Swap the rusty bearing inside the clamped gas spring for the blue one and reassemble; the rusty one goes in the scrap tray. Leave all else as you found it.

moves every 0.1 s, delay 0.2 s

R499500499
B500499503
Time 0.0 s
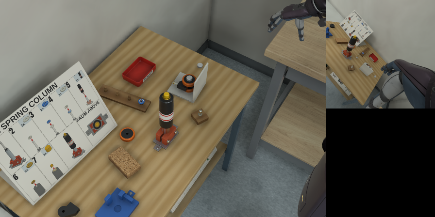C554 R594715477500600500410500543081t513490603i518589604m503590605r489590602l476588586e672679434

B499497509
B498494519
B497490529
B496487539
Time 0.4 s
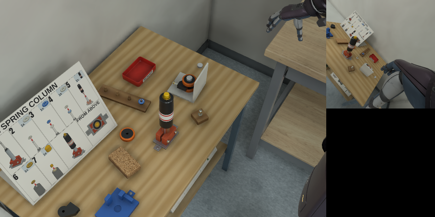C554 R593715477500600500409500542081t513490603i518589604m503590605r489590602l476588586e671679435

B495484547
B495481556
B495478563
B494476569
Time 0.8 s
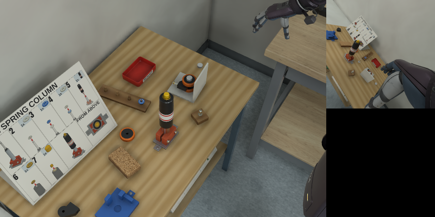C554 R581715478500600500405500531081t513490603i518589604m503590605r489590602l476588586e665679444

B494475574
B494474578
B493472582
B493472583
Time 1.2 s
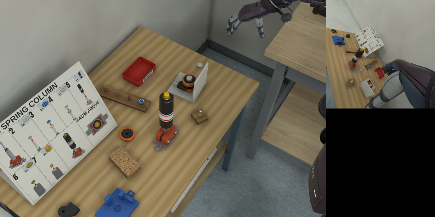C554 R563715477500600500401500514081t513490603i518589604m503590605r489590602l476588586e650679460

B493472584
B493472584
B493472583
B494472581
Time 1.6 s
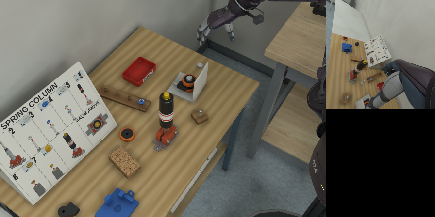C554 R537715468500600500401500487081t513490603i518589604m503590605r489590602l476588586e628679474

B494473577
B494476570
B494478565
B495481558
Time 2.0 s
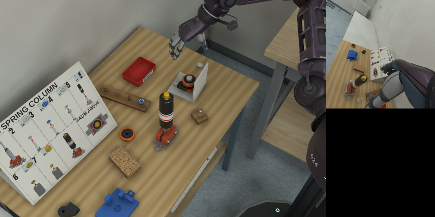C554 R517715456500600500407500464081t513490603i518589604m503590605r489590602l476588586e604679482

B495483551
B496486542
B497489534
B498492523
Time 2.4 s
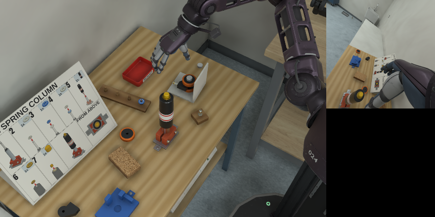C554 R505715444500600500414500450081t513490603i518589604m503590605r489590602l476588586e586679484

B499495513
hold
hold
hold
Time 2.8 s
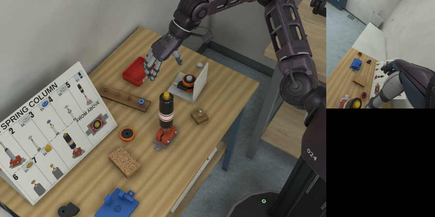C554 R501715439500600500417500444081t513490603i518589604m503590605r489590602l476588586e578679485

hold
hold
hold
Rm500497500
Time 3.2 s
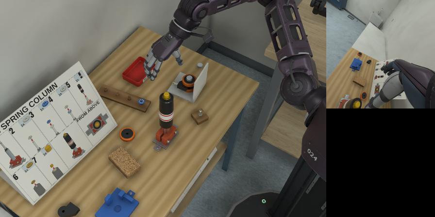C554 R501715439500600500417500445081t513490603i518589604m503590605r489590602l476588586e578679485

Ri498500500m500480498r500487501l500496502
Ri496500500m501457483r500463494l502476506
Ri495500500m502453463r502447471l505451493
Rm501470463r502458456l506450469
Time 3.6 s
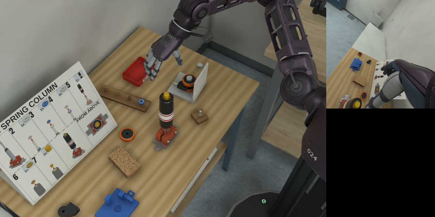C554 R501715439500600500417500445081t513490603i517589604m503577605r489582603l476585587e578679485

Rm501489477r502482463l504471462
Rr501497482l501493471
Rm500499495l500500490
Rt500503501i500497501r500500496l500500495
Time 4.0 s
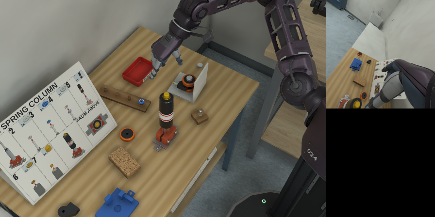C554 R501715439500600500417500445060t513489603i513587604m505537567r491534560l482532558e578679485

R501497502500505500500t500509500i500490497
R501493507500510500500t500511497i500488493
R502489511500514500500t500512492i500489488
R502488512500515500500t500512487i500491489
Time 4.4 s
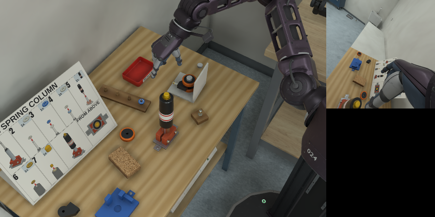C554 R501715440500600500416500446055t513493604i512583605m505537563r492534556l482532551e578679484

R502490511501515500500t500511489i501490493
R501491510501513500500t500511493i501491497
R501494506500509500500t500503500i501497498
Rt500501500i500498500
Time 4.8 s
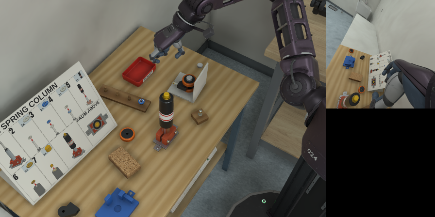C554 R502711445500600500406500465028t513510592i513566592m505537562r492534556l482532550e582674483

Rt501504499i501495499
Rt501515495i502486495m500500497r500500498l501501498
Rt500502499i500499500m501500500r500499500l501500500
Rt500498500i499504501m500500501r500500501
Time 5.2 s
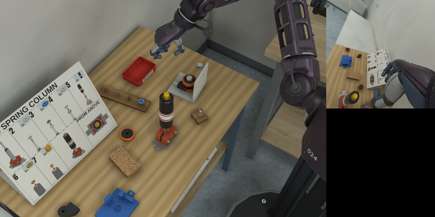C554 R502710446500600500405500470023t513514591i514562591m505537562r492534556l482532550e584672482

Ri499508503r500500501l500500501
R500499497
hold
hold
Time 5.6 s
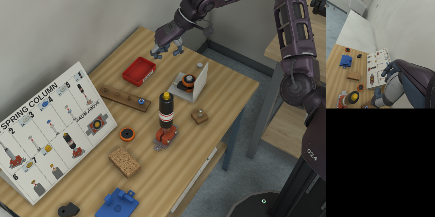C554 R502710446500600500405500470019t514517590i514561591m505537562r492534556l482533550e584672482

R500500498
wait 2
R500501498
R500505498e500504499
R500511499e500510499
R500518499e500519500
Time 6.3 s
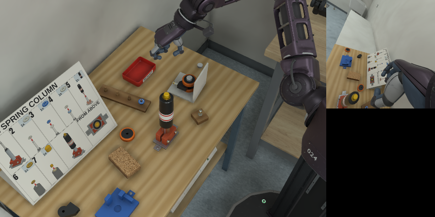C554 R502710446500600500405500470021t514516590i514562591m505537563r492534556l482533550e584672482

R500524499e500524501
R500530498e500527501
R500529498e500527501
R500527499e500527501
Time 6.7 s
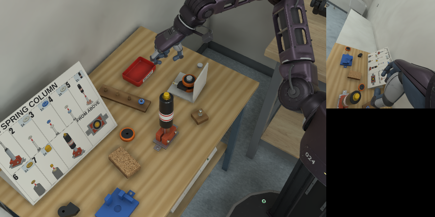C554 R502716446500600500405500470021t514516590i514562591m505537563r492534556l482533550e584677482

R500525499e500526501
R500524499e500525501
R500522498e500524500
R500523498e500525500
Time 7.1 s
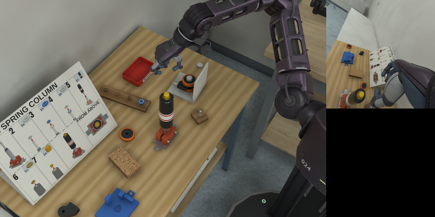C554 R502727446500600500405500470021t514516590i514562592m505537563r492534556l482533550e584687482

R500525499e500526500
R500526499e500527501
R500524499e500526501
R500523498e500525501
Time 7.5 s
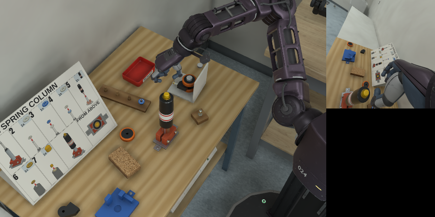C554 R502736446500600500405500470021t514516590i514562592m505537563r492534556l482533550e584696482

R500523498e500524500
R500521499e500524500
R500516499e500522500
Re500514500
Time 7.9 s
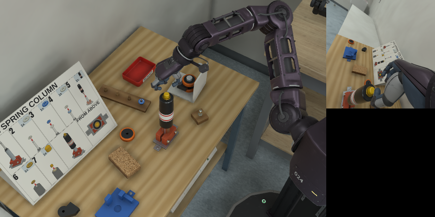C554 R502744446500600500405500470021t514516590i514562592m505537563r492534556l482533550e584706482

hold
hold
hold
hold
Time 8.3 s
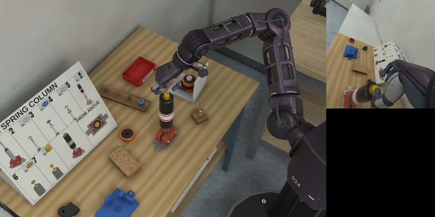C554 R502749446500600500405500470021t514516590i514562592m505537563r492534556l482533550e584711482

R500501499
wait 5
R500501499
R500503500
R501505501501500500500
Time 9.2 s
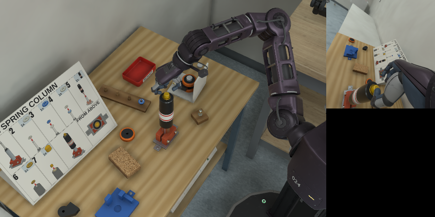C554 R502749446500600500405500470021t514516590i514562592m505537563r492534556l482533550e584711482

R501505502
R500505502
R500505502
R500506501
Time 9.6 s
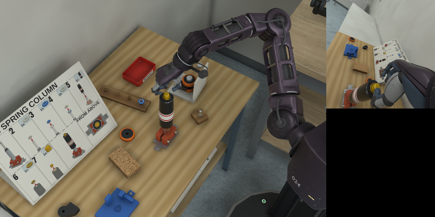C554 R502751447500600500405500470021t514516590i514562592m505537563r492534556l482533550e584712482

R500506500
R500506499
R500506499
R500506499
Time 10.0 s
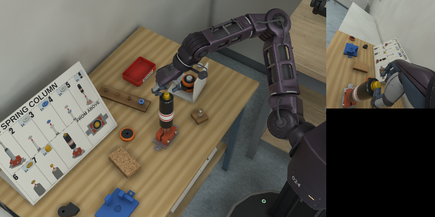C554 R502753447500600500405500470021t514516590i514562592m505537563r492534556l482533550e585713483

R500506499
R500506498
R500506498
R500506499
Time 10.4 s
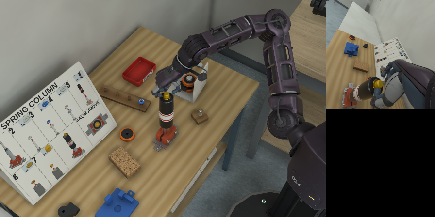C554 R502756448500600500405500470021t514516590i514562592m505537563r492534556l482533550e585713483

R500506499
R500506499
R500506499
R500506499
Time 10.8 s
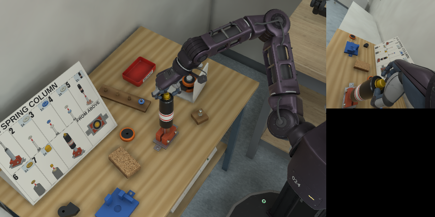C554 R502758448500600500405500470021t514516590i514562592m505537563r492534556l482533550e584714483

R500500499
hold
hold
hold
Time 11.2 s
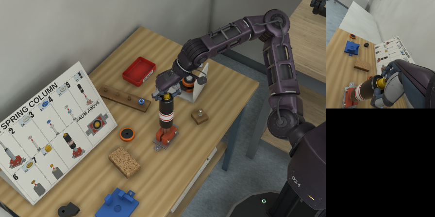C554 R502759448500600500405500470021t514516590i514562592m505537562r492534556l482533550e584714483

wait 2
R500499498t500501500i500499500
R500497499t500505500i500495500
R499496500
Ri500495500
R499498500t501502500i501495500
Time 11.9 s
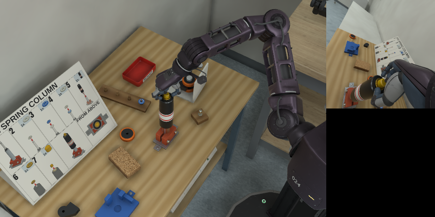C554 R502759448500600500405500470019t514517590i514561592m505537563r492534556l482533550e584714483

Ri501495500
Rt500497500i501495500
Ri500495500
Ri500495500
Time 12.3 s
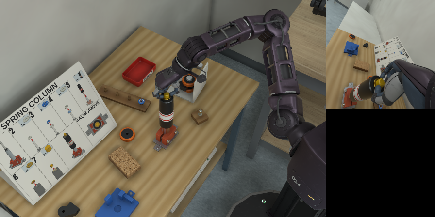C554 R501758448500600500405500470012t514522590i515555592m505537563r492534556l482533550e584714483

Ri500497500
Rt500506499i501495497m500500499r500500499
Rt501515496i502488492m500500497r500500498l500500498
Rt502522491i504482486r500500497
R501497499t503520490i505481485m500500497l501500498
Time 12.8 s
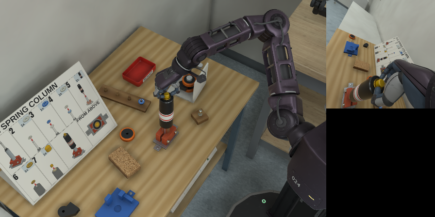C554 R501758448500600500405500470012t514519590i515551592m505537562r492534555l482533550e584714483

R501495499t502518492i504481488m500500497r500500498l501501498
R501493499t501512494i503485491r500500498
R501492499t502514492i504483488m500500497r500500498l500500498
R501490499t502517490i504481486r500500498l500500498
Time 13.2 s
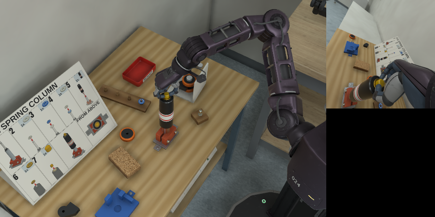C554 R501758448501600500405501470006t514525590i515550592m505537558r492534553l482533547e584714483

R501490499t502519488i504480484m500500498r500500498
R500494499t501517490i505481486m500500498r500500498l500500498
R499495499500500500500t500512493i503485490m500500498r500500498
R500494499t499508496i502488493m500500498r500501498l500501498
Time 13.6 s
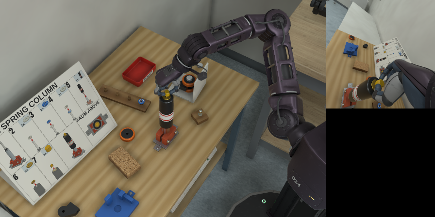C554 R502754448500600500405500470006t516525591i515550592m505537556r492534550l482534545e584713483

R500494498t498508495m500501498
R500496498
hold
Rr500501499
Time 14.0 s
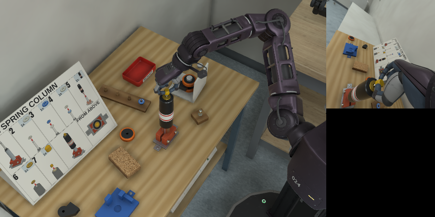C554 R501753448500600500405500470006t516525591i516550592m505537553r492534548l482534543e584713483

hold
hold
R501492495t501506497i500490494r499501500
R502485489t501504497i500492495
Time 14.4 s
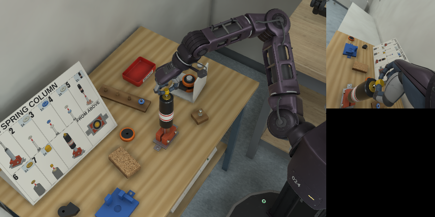C554 R501752448500600500405500470006t514525590i517550593m505538552r492535547l482535543e584713483

R505486476500498500500t501503498i500493496
R507496464500497500500t500502498i501494496
R508513458500495500500t499501498
R507528460500495500500t499502498
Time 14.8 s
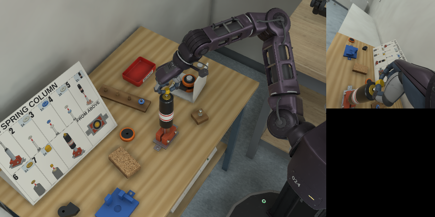C554 R502748444500600500405500469006t515525591i515550592m505538552r491536547l482535543e584711482

R505544468500494500500i501493496e486500497
R504555476500495500500t499503498
R504560480499495500500
R504561481499495500500t500504498i502492496
